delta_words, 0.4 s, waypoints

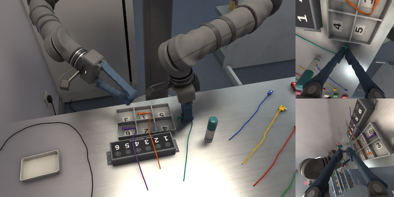R -63 511 497, 79 38 -49, -33 92 19, 15. L 113 617 513, 19 98 3, -15 0 99, 5. Camera 632, -2 72 69, 100 2 0

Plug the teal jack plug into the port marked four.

R right 19 up 1 away 2 tipnear 1 L left 13 up 49 near 34 cw 12 tipleft 9 close 5
